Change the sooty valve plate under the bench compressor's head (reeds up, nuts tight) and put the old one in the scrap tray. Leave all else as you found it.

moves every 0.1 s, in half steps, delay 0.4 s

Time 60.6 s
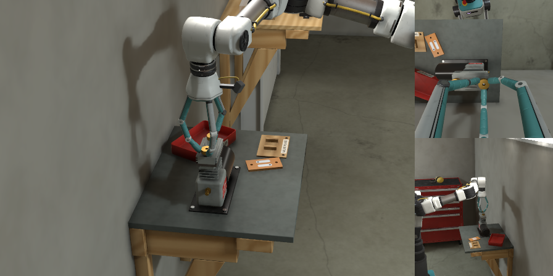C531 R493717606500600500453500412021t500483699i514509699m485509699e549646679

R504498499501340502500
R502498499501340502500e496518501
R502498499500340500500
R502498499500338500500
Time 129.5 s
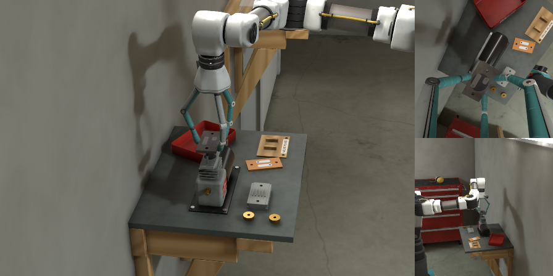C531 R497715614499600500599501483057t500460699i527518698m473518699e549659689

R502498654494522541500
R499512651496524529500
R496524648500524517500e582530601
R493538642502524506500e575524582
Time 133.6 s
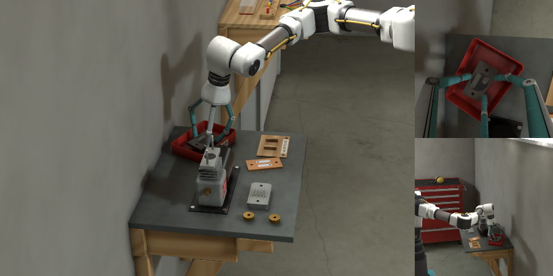C531 R490757681481598508581520445058t500460699i528517699m473517699e576681732

Rt500501500i500500501m501500500
R501496497t500499500i501501500m499501500
R501494497t500499500i502501500m498501500
R502482499t500499500
R502466499i502501500
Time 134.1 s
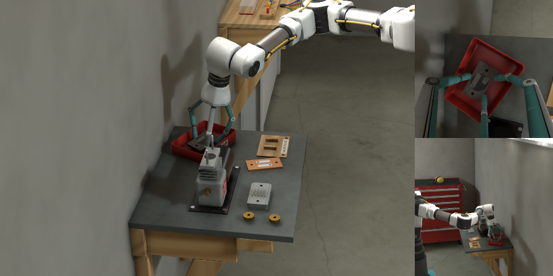C531 R490757681481598508581520445059t500458700i528517698m472518699e576681732

R504440499499502503500t500501500i504502501m495502500
R507420495497508503500t500502500i505502501e506468509
R521410488488538509500t500503500e518468519
R539412478478568515500m498500501e530476527
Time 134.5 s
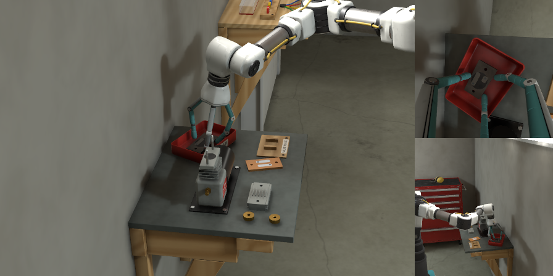C531 R490755681481598508581520445062t500457700i530518698m471519699e576680733

R554434473472586517500t500501500e541490533
R559456470472582515500m499500500
R551476471478562511500i501500500
R542490475485542506500
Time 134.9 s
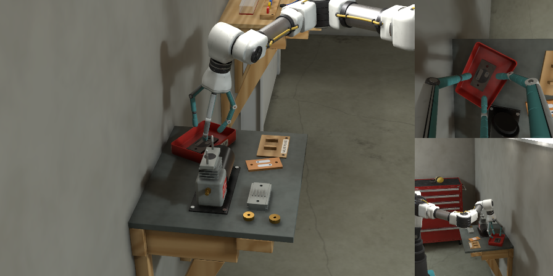C531 R492743680478597506571520432067t500459700i534520699m466520699e578676735

R526494483
R515496490496512501500
hold
R503498497
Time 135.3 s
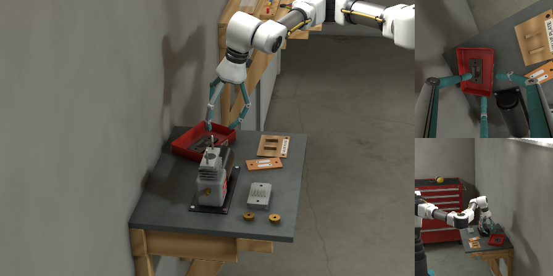C531 R499738676473596503539514409068t500460700i535520699m465520699e583676739

hold
hold
hold
hold
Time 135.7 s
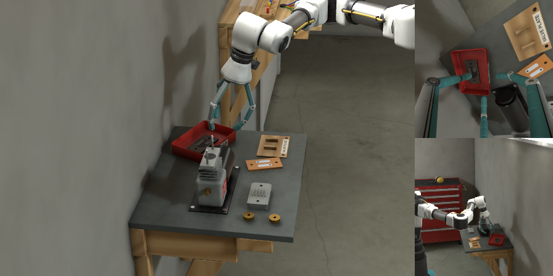C531 R501738675472596503534512407068t500460700i535520699m465520699e584676739

Rt500492502i507504502m493504502
Rt500474504i523513504m477513504
Rt500462502i537522502m463521502
Rt500462498i538522498m462521498
Rt500472496i524514496m476514496
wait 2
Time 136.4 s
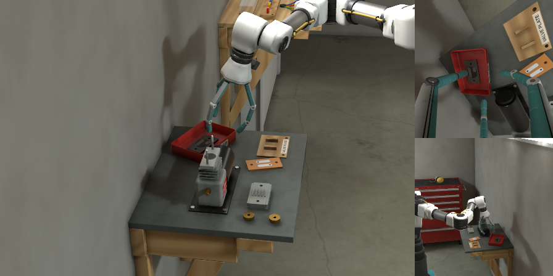C531 R501738675472596503534512407124t500432704i559534703m441534704e584676739

hold
R509482494498504501500t500503500i498499500m502499500
R519468488496514501500t500508500i493496500m507496500
R543460477488542503500t500512500i490494500m510494500
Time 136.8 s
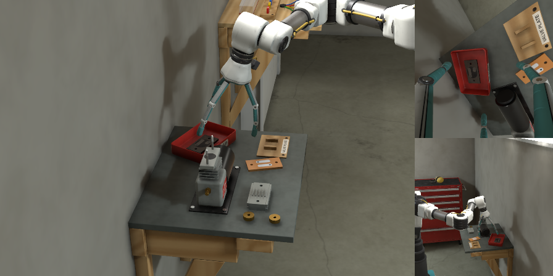C531 R501738675472596503534512407175t500404700i583548700m417548700e584676739

R565466464480570504500t500511500i490494500m509494500
R583478455470594505500t500511500i491494500m509495500
R592492451465606505500t500511500i491494500m509495500e523506515
R594502450462614502500t500511500i491495500m509495500e520508512
R594514450463616497500t500511500i490495500m509495500e514512508
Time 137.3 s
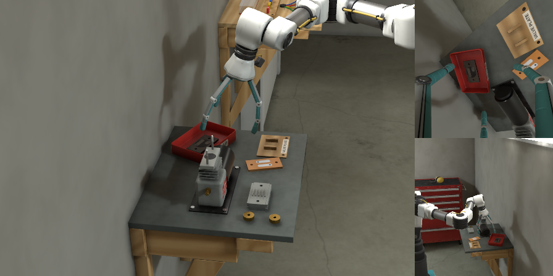C531 R505733672471596502518508402154t500417700i572542700m428542700e585675740

R588526451464618490500t500511500i490495500m509495500e502518499
R581538453466618483500t500511500i490494500m509495500e496522495
R568552459472616472500t500511500i490494500m510494500e482524486
R553564466479610463500t500511500i490494500m510494500
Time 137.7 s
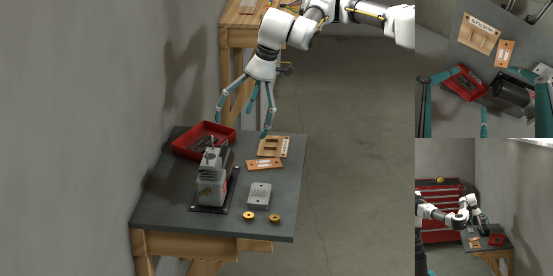C531 R520733665471596501461489408125t500432700i560534700m439535700e587676742

R535572475487596460500t500511500i490494500m510494500
R523574482492580464500t500512496i490494499m510494500
R513564490497552475500t500511488i490494488m510494493
R509550494499530486500t500505494i496498497m509495488
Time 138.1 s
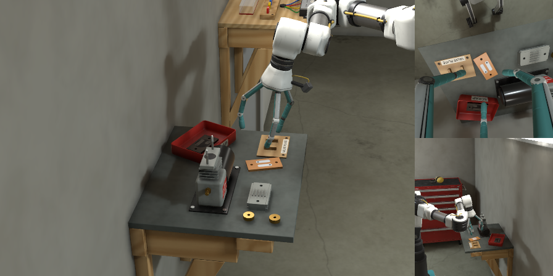C531 R532741659483598500414485450095t500447700i547527700m452528700e584680740

Rt500502494i497499492
R504514499t500503499i496498499m503499501
Rt500507497i491494496m506496503
Rt500499499i501500498m500500498
